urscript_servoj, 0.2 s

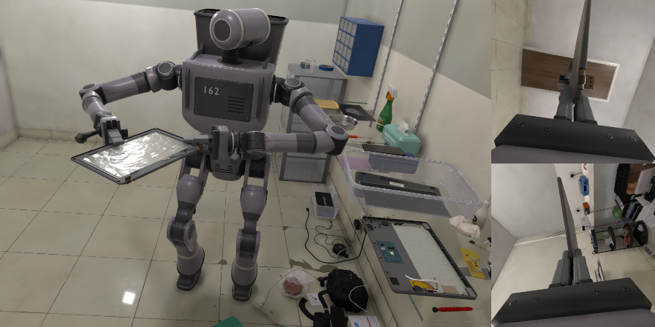R joints 53 62 -59 106 -32 -1 16, 578 -211 172, 79 61 4, 2 4 -100, 10. L joints 70 37 -79 105 -52 6 37, 496 -32 174, 35 -94 -1, 0 -1 100, 10. Torso joints 322. Camera 1502 262 645, -89 -10 -45, -16 98 9
servoj([0.9167, 1.0850, -1.0281, 1.8570, -0.5572, -0.0258, 0.2861]) # right
rq_move(228) # right
servoj([1.2241, 0.6530, -1.3709, 1.8247, -0.9064, 0.0996, 0.6373]) # left
rq_move(229) # left
set_torso([0.322])

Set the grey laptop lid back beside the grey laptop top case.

servoj([0.9115, 1.0837, -1.0216, 1.8571, -0.5586, -0.0252, 0.2857]) # right
rq_move(119) # right
servoj([1.2105, 0.6507, -1.3577, 1.8258, -0.9082, 0.0984, 0.6295]) # left
rq_move(255) # left
